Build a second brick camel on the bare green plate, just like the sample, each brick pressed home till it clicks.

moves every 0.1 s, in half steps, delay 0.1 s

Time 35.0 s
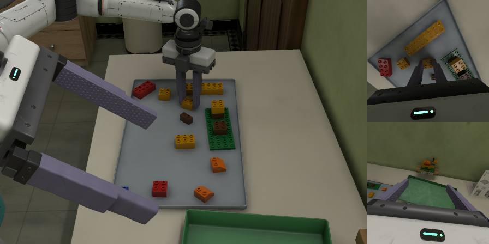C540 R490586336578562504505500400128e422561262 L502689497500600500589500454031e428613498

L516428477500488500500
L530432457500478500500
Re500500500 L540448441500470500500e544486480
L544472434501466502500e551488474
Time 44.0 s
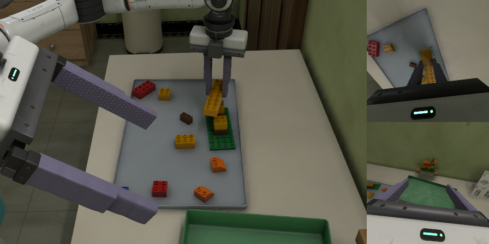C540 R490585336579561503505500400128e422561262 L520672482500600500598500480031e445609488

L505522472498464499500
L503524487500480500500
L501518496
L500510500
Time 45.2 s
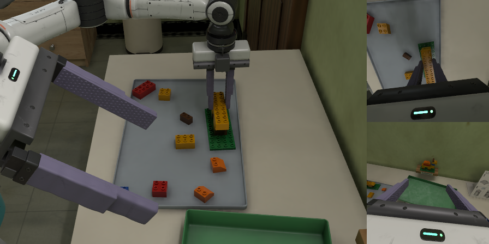C540 R490585336579561503505500400128e422561262 L520677476500600500600500503031e446611487

L501504502
L500504500
L500504500
L500506500
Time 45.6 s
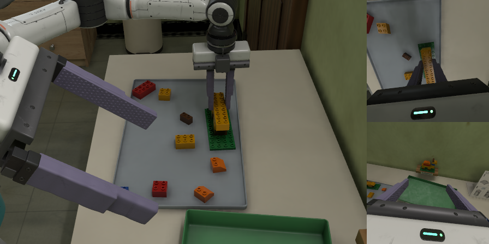C540 R490585336579561503505500400128e422561262 L521678476500600500600500504031e446611487

L500510500
L500516500
L500522500
L500528500
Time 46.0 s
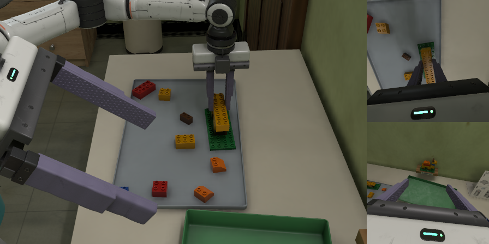C540 R490585336579561503505500400128e422561262 L521679476500600500600500504031e446612487

L498530501
L498528501
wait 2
L500516500
L500506500501500502520
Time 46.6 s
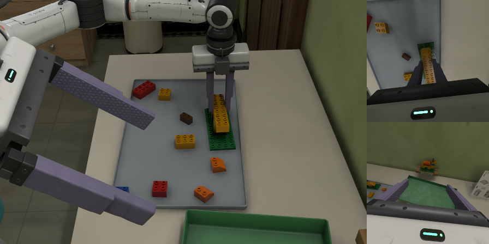C540 R490585335579561504505500400128e422561262 L521679476501600500600499504031e446612487

L500502500
L500500500500500500500
hold
hold
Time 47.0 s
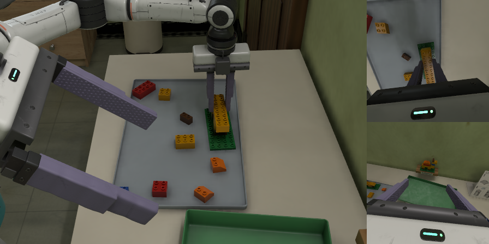C540 R490586336579561503504500400128e422561262 L521679476500600500600500504032e446612487

hold
hold
hold
L498484501
L493466504500502500500e495484505
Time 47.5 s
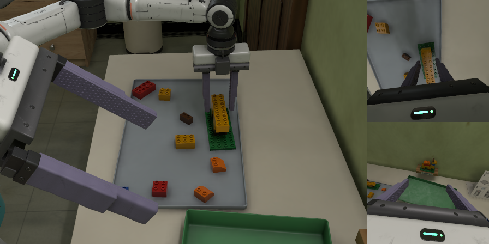C540 R490585336579561503505500400128e422561262 L520679476500600500600500504051e446612487

L472452520500512500500e475480521
L450450538500522500497e451484534
L428474555500530500500e429492544
L417502562499536502500
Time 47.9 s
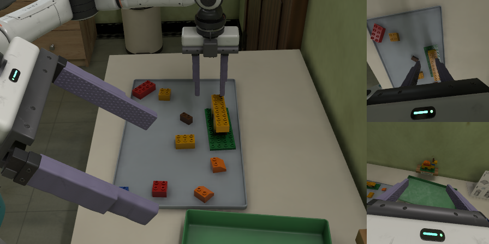C540 R490586336579561503505500400128e422561262 L513669482501600500600499492050e440609492

L412518565499538502500
L412524565500538500496
L414524565500538500500
L414524565501538502500
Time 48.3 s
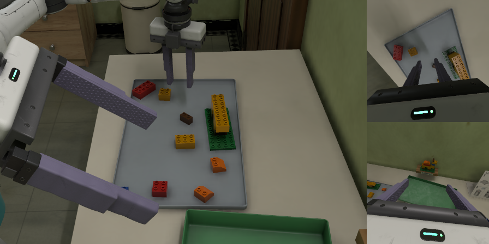C540 R490585336579561504505500400128e422561262 L494673497501600500593499464044e421609501

L414526565501538502500
L417528562499536502500
L431528552499530502500e439498506
L448528539500522500497e455502502
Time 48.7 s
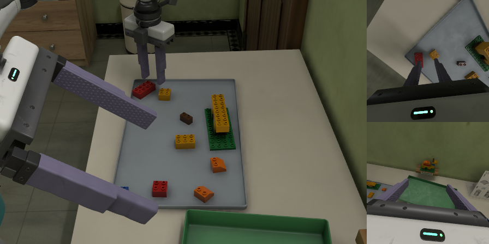C540 R490585336579561504505500400128e422561262 L476679511500600500580500440044e403608505

L472524520500512500500
L489516507
L499510502
L500506500
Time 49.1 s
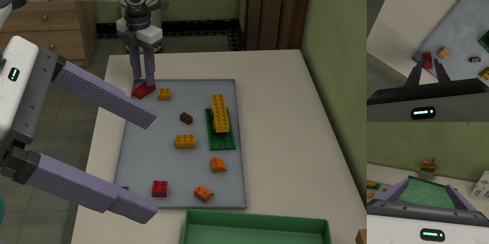C540 R490585336579561503505500400128e422561262 L470683515500600499575500434041e396608505

hold
hold
hold
L501512502
L501522502
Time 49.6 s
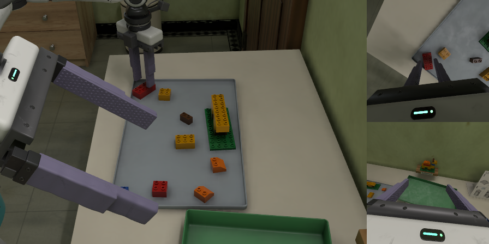C540 R490585336579561503505500400128e422561262 L470684515500600500575500434041e396608505

L501528502
L500528500500502500481
L500518500
L502508499
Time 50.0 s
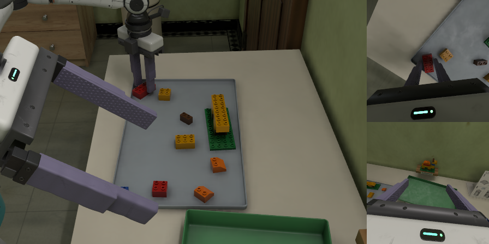C540 R490585336579561503505500400128e422561262 L470690516500600500575500434041e398608505

hold
hold
hold
hold
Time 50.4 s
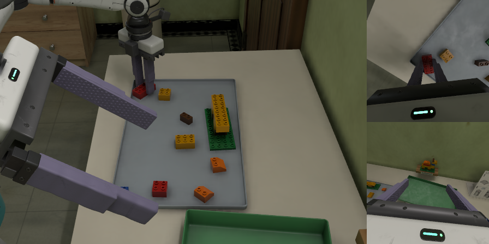C540 R490585336579561503505500400128e422561262 L471691515500600500575500433031e398608505

hold
L498484501
L503466497500498500500
L526450481500488500500
L550444464500478500500
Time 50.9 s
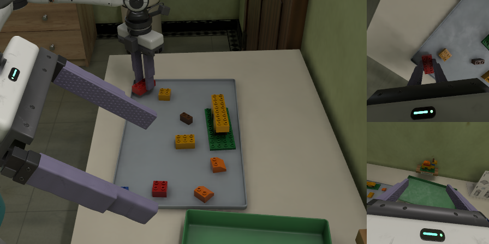C540 R490585336579561503505500400128e422561262 L471686515500600500576500435031e397608505

L569450450502470499500
L579464441500466500500
L584472436500464500500
L586474435500462500500
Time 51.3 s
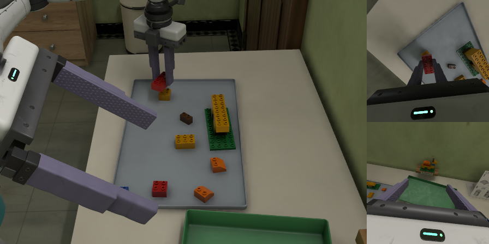C540 R490585336579561503504500400128e422561262 L487676503500600500589500454031e409609504

L586474437500462500500
L586476437500462500500e589496469
L586478435500462500500e587490462
Re501500498 L585480438501464498500e583490455
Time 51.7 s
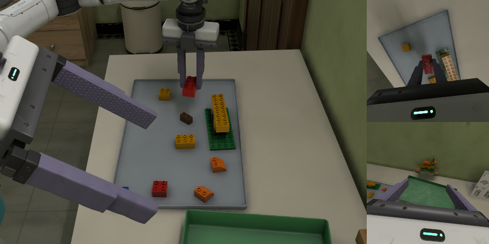C540 R490585336579561503505500400128e422561262 L506670488499600500598501482031e429609498

L575494447501468498500
L557510458499474498500
L531518477499486498500
L511520493
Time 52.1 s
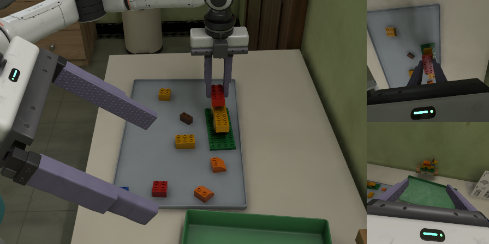C540 R490586336579561503505500400128e422561262 L520670477500600500600500504031e445608488

L501514502
L499506502
L500502500
hold
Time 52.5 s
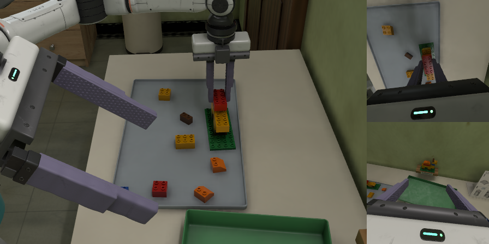C540 R490585336579561503505500400128e422561262 L520672477500600500600500504031e446609487

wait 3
L500502500
L500504500
L500504500
L500504500
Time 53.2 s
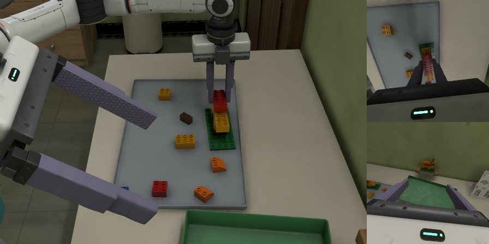C540 R490585336579561503505500400128e422561262 L520673477500600500600500504031e446610487

L500504500
L500506500
L500510500
L500516500
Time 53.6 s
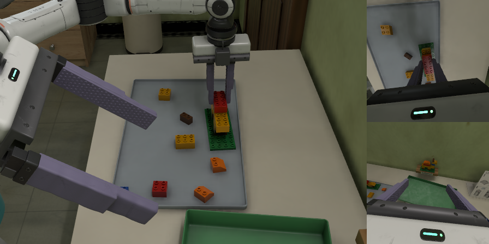C540 R490585336579561503505500400128e422561262 L521674477500600500600500504031e446610487

L500522500
L500528500
L500530500
L500526500
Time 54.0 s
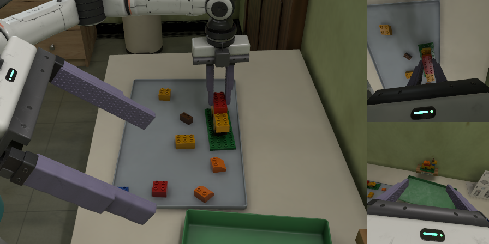C540 R490585335579561504505500400128e422561262 L521675477501600500600499504031e446610487

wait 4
L500526500
L500520500
L500508500
L500502500501500502520
hold
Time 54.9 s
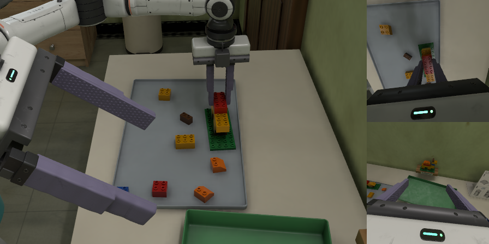C540 R490585336579561503505500400128e422561262 L521675477501600500600499504031e446610487

hold
hold
L500498500
hold
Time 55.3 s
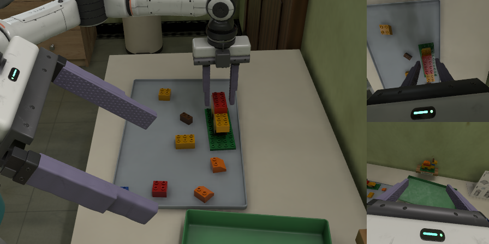C540 R490585336579561503505500400128e422561262 L521675477500600500600500504051e446610487

hold
hold
hold
L500488500
L499472496500502500500
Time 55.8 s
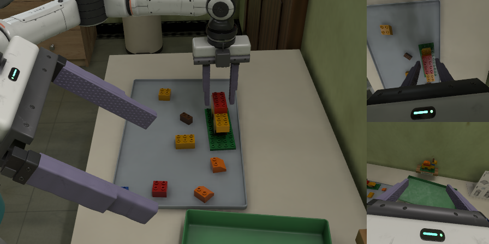C540 R490585336579561503505500400128e422561262 L521675477500600500600500504051e446610487

L499460482500518500500
L497460466500536500500
Re500502500 L498472449500552500500e507486494
L496490441500564500500e511492493
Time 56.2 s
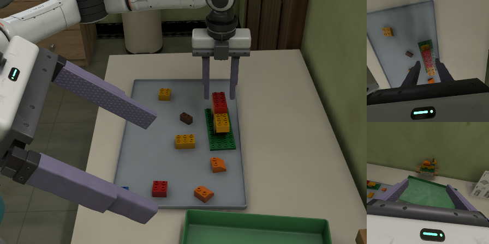C540 R490585336579561503505500400128e422561262 L520667473500600500600500491051e447608487

L497500437500568500500e510500491
L497504437498566501500e513500488
L497506437499566502500
L497506435500568500500
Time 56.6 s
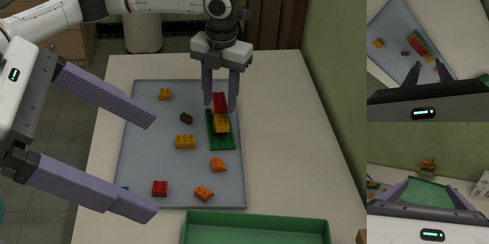C540 R490586336579561503505500400128e422561262 L519666460500600500583500444051e449607485

L495514435500568500500
L495524437500566500500
L496542441500562500500
L498558447498556501500
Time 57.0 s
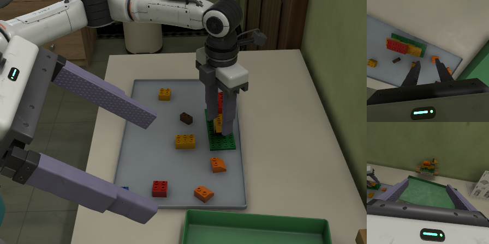C540 R490585336579561503505500400128e422561262 L518669446500600500544500410051e453609481

L497560468498536501500e511516489
L500550485500516500500
L501532496
L500520500
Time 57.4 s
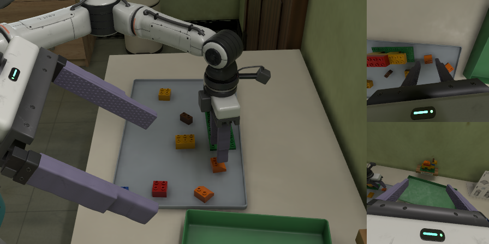C540 R490585336579561503505500400128e422561262 L518681438500600500517500401051e455612479

hold
L500504500
hold
hold
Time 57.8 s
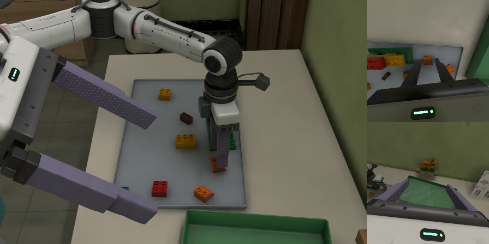C540 R490585336579561503505500400128e422561262 L518684438500600500517500401051e455614479

hold
L500510500
L500522500
L500530500500502500500
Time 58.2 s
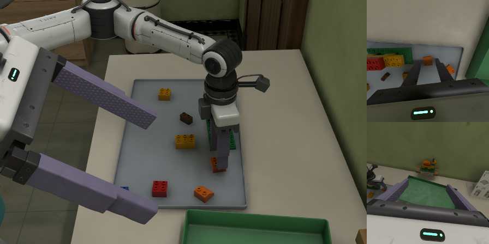C540 R490585336579561503505500400128e422561262 L518685437500600500517500401051e455614479

L500528500500502500471
L500518500
L500508500
hold
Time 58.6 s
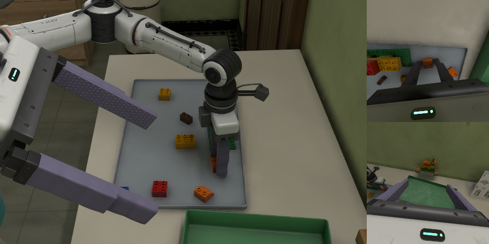C540 R490585336579561503505500400128e422561262 L518690438500600500516500401051e455616478

hold
hold
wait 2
L500486500
L499466502500504500500
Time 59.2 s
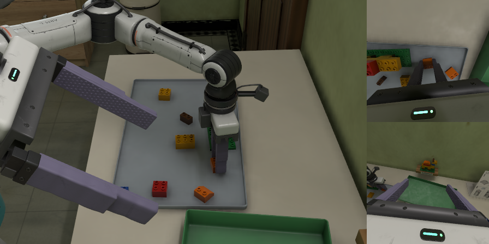C540 R490585336579561503505500400128e422561262 L518691437500600500516500401031e455616478

L501438512500518500500
L503420526500534500500
L502424539501550502500
L502440547501564502500e489472513
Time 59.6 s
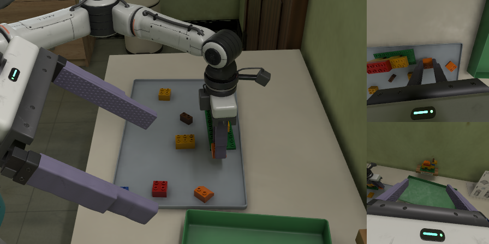C540 R490585336579561503505500400128e422561262 L518678440501600500502500400031e454612480

L504458551500570500500e489478511
L504470551500572500500e489486511
L504478551502572499500
L504482551502572499500
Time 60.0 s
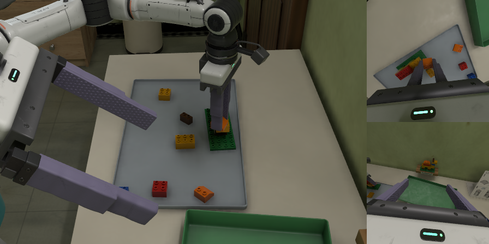C540 R490586336579561503505500400128e422561262 L519668451500600500453499412031e451608483

L504484551500572500500
L505486550500572500500
L505488550500572500500
L503492549502570499500
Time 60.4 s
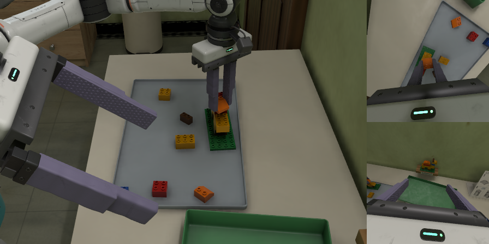C540 R490585336579561503505500400128e422561262 L520664462500600499414500449031e449607485

L503504541502560499500
L502516531500546500500e495498504
L501520518500526500500
L500518506
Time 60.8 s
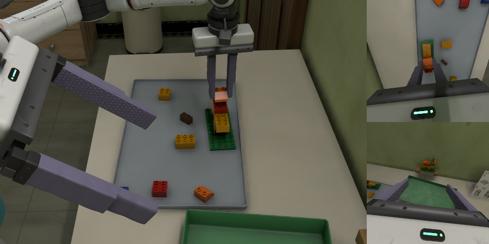C540 R490586336579561503505500400128e422561262 L521665471499600500400499492031e448607486

L500512500
L500506500
hold
hold
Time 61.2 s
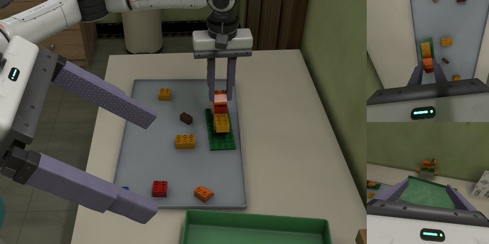C540 R490585336579561503505500400128e422562262 L521668472500600500400500496031e447607486

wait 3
L502502499
L501504498
L501504498
L500504500
